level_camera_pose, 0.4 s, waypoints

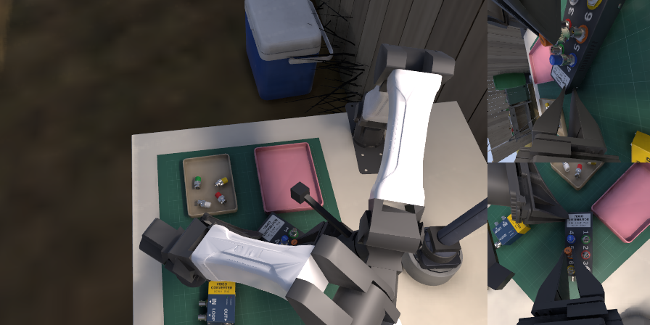R 95 820 382, -43 87 24, 46 -1 89, 12. L 22 865 415, 36 63 69, -29 78 -56, 13. Camera 1719, 0 83 56, 100 0 0
R524705346457587524546499589012 L506716354536563569471578444013

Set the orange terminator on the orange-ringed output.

R524707345457587523546499589008
